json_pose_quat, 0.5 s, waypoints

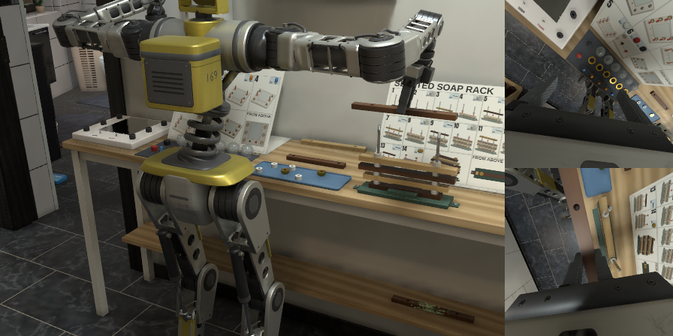R 220 -464 273, 0 21 -98, 100 -2 0, 23. L 320 380 315, 0 0 -100, 48 -88 0, 110. Base. Camera -1189 -851 670, 80 47 -36, 50 -87 -4
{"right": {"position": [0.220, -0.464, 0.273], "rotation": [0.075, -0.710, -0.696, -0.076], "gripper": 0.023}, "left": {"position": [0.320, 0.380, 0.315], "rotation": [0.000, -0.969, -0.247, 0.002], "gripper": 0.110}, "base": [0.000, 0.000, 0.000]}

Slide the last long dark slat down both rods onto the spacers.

{"right": {"position": [0.286, -0.465, 0.207], "rotation": [0.073, -0.709, -0.697, -0.075], "gripper": 0.012}}
